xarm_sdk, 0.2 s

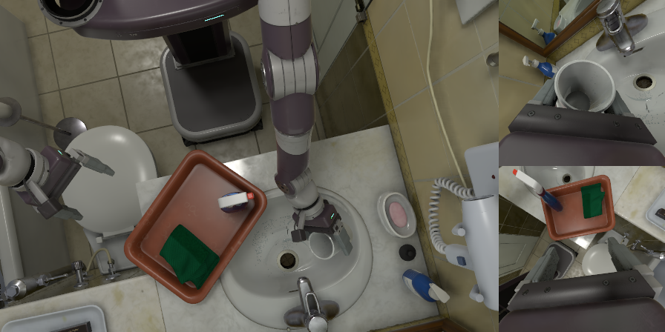R 441 -240 333, 31 31 -90, 67 -75 -2, 94. L 682 225 130, 81 29 -50, -19 -68 -71, 73. Camera 521 62 1078, -8 1 -100, 23 97 -1
right.set_servo_cartesian([440.6, -240.2, 332.7, -178.4, -25.8, 41.1])
right.set_gripper_position(850)
left.set_servo_cartesian([681.8, 224.7, 129.6, -125.3, -30.2, -50.6])
left.set_gripper_position(659)

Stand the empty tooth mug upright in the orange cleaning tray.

right.set_servo_cartesian([434.2, -275.3, 332.3, -178.5, -25.6, 35.8])
left.set_servo_cartesian([700.4, 190.1, 177.3, -133.3, -44.0, -38.4])
left.set_gripper_position(570)
